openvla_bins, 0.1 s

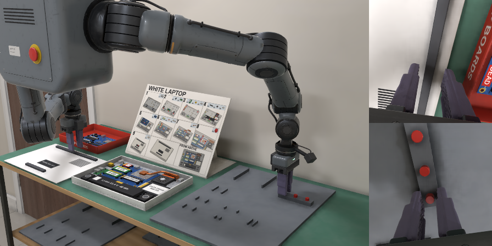R 317 211 1437, 2 96 29, -62 24 -75, 20. L -443 92 1841, 1 95 30, 64 -24 73, 32. Base. Camera 671, -2 -95 -30

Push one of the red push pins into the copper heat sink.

128 128 128 128 128 128 0 128 128 128 128 128 128 87 128 128 128
